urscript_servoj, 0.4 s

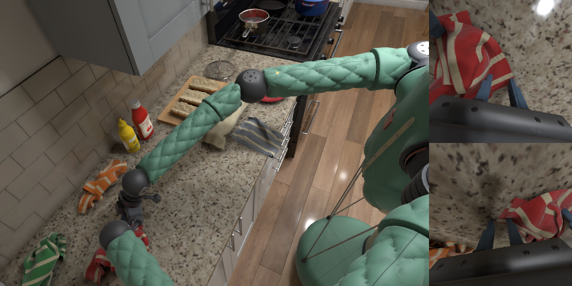R joints 87 -15 -106 48 -90 49 17, 923 420 453, 31 35 -88, -75 66 0, 27. L joints 92 63 -106 90 90 -75 -74, 811 522 451, 1 0 -100, -98 20 -1, 34. Torso joints 719. Base. Camera 411 681 1366, 27 -58 -76, -94 -33 -8
servoj([1.5211, -0.2547, -1.8499, 0.8318, -1.5749, 0.8576, 0.3020]) # right
rq_move(193) # right
servoj([1.6068, 1.0920, -1.8472, 1.5760, 1.5723, -1.3148, -1.2919]) # left
rq_move(176) # left
set_torso([0.719])
set_base([0.000, 0.000, 0.0000])

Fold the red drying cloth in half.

servoj([1.5192, -0.2590, -1.8520, 0.8293, -1.5763, 0.8587, 0.3040]) # right
rq_move(226) # right
servoj([1.6023, 1.0784, -1.8463, 1.5592, 1.5728, -1.3189, -1.2949]) # left
rq_move(209) # left
set_base([0.000, 0.000, -0.0002])
